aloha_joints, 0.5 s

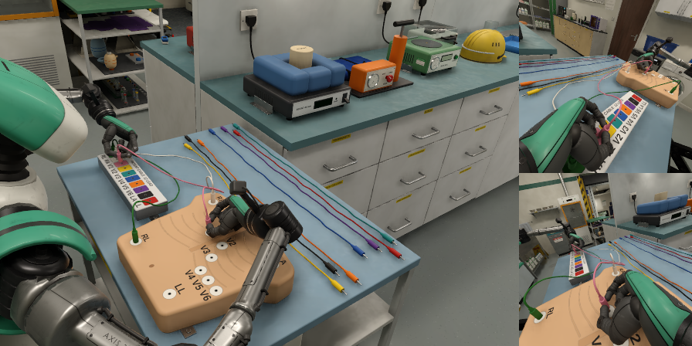R joints 84 70 -60 107 138 -71 -6, 445 -146 918, -58 49 -65, 61 79 4, 1, tips 17 35 107, 18 57 108, 7 45 62, -10 43 55, -22 42 50. L joints 82 102 -67 117 150 -65 -13, 390 262 897, -44 -64 -63, -84 54 5, 0, tips 17 -37 106, 19 -58 109, 7 -45 63, -10 -43 56, -22 -42 50. Torso joints 115. Base. Camera 95 -792 1523, 51 68 -53, 82 -57 5
[1.423, 1.788, -1.169, 2.048, 2.620, -1.137, -0.232, 0.00, 0.017, -0.037, 0.106, 0.019, -0.058, 0.109, 0.007, -0.045, 0.063, -0.010, -0.043, 0.056, -0.022, -0.042, 0.050, 1.470, 1.216, -1.043, 1.862, 2.413, -1.247, -0.101, 0.01, 0.017, 0.035, 0.107, 0.018, 0.057, 0.108, 0.007, 0.045, 0.062, -0.010, 0.043, 0.055, -0.022, 0.042, 0.050, 0.115, 0.000, 0.000, 0.000]

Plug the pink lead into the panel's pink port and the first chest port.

[1.426, 1.792, -1.158, 2.046, 2.590, -1.131, -0.237, 0.00, 0.019, -0.049, 0.099, 0.021, -0.044, 0.101, 0.007, -0.045, 0.063, -0.010, -0.044, 0.055, -0.022, -0.042, 0.050, 1.485, 1.211, -1.043, 1.861, 2.380, -1.257, -0.094, 0.00, 0.017, 0.040, 0.104, 0.020, 0.051, 0.104, 0.007, 0.044, 0.063, -0.010, 0.043, 0.055, -0.022, 0.042, 0.051, 0.115, 0.000, 0.000, 0.000]
